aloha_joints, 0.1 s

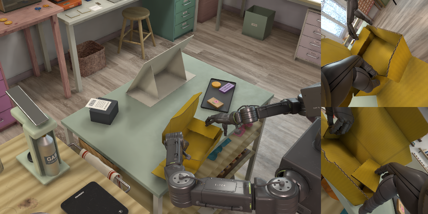R joints 56 52 -72 118 23 -63 57, 542 -160 874, 26 -4 -96, 93 26 25, 81, tips 13 -11 103, 18 89 104, 4 94 104, -11 90 102, -23 86 87. L joints 78 33 -93 83 94 -44 -43, 580 65 844, 22 5 -97, -14 99 2, 0, tips 11 -32 103, 18 -41 105, 4 -41 105, -10 -40 102, -23 -42 91. Torso joints 675. Base. Camera -111 968 2027, 52 -58 -62, -74 -68 1
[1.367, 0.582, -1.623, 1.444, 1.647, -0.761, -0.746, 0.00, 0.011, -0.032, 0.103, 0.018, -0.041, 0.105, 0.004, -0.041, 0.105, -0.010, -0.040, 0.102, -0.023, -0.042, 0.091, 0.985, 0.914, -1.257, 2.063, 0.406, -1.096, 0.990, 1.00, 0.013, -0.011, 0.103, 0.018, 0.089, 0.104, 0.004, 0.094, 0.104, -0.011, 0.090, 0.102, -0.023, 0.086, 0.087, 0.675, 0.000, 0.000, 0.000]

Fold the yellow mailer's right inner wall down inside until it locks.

[1.354, 0.575, -1.625, 1.423, 1.654, -0.759, -0.763, 0.00, 0.016, -0.061, 0.087, 0.016, -0.023, 0.095, 0.004, -0.033, 0.100, -0.010, -0.037, 0.100, -0.023, -0.042, 0.091, 0.972, 0.865, -1.252, 2.060, 0.351, -1.207, 1.070, 0.92, 0.013, -0.011, 0.103, 0.018, 0.089, 0.104, 0.003, 0.080, 0.107, -0.011, 0.090, 0.102, -0.023, 0.087, 0.086, 0.674, 0.000, 0.000, 0.000]
